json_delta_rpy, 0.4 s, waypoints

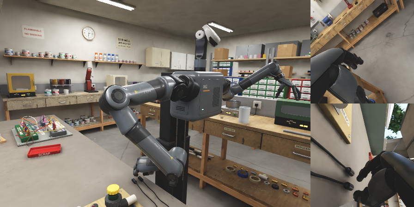R -8 -351 38, -66 24 -71, -54 -81 22, 9, tips 17 29 123, 25 65 125, 6 44 75, -13 40 67. L 332 635 358, 0 0 -100, -100 0 0, 96, tips 17 13 122, 29 -106 123, 6 -107 125, -18 -107 121. Base. Camera 594 -835 503, -72 68 -17, 68 73 2

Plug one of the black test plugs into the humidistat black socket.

{"right": {"position": {"x": -1.8, "y": 0.2, "z": -24.5}, "grip": 0.10, "thumb": {"thumb_x": 0.0, "thumb_y": 0.1, "thumb_z": 0.0}, "index": {"index_x": 0.1, "index_y": 0.5, "index_z": -0.5}, "middle": {"middle_x": 0.0, "middle_y": 0.0, "middle_z": 0.1}, "ring": {"ring_x": -0.2, "ring_y": -0.4, "ring_z": -0.1}}, "left": {"position": {"x": -0.1, "y": 0.0, "z": 0.0}}, "base": {"forward": -0.1, "left": 0.0, "turn_left": 0.0}}
